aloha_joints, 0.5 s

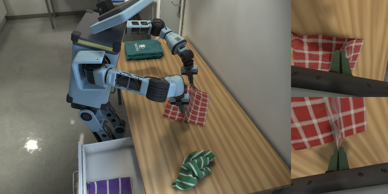R joints 106 27 -119 98 69 -62 6, 506 -143 876, 26 -7 -96, 93 -25 27, 2. L joints 99 29 -106 78 -102 58 -50, 592 167 881, 26 -7 -96, 93 -26 27, 3. Torso joints 486. Base. Camera 316 -1237 1893, -3 77 -64, 100 4 0
[1.726, 0.499, -1.857, 1.369, -1.782, 1.012, -0.870, 0.02, 1.859, 0.463, -2.074, 1.715, 1.212, -1.084, 0.097, 0.02, 0.486, 0.000, 0.000, 0.000]

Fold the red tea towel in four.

[1.696, 0.531, -1.876, 1.425, -1.759, 1.046, -0.873, 0.02, 1.814, 0.453, -2.086, 1.761, 1.235, -1.079, 0.153, 0.04, 0.486, 0.000, 0.000, 0.000]
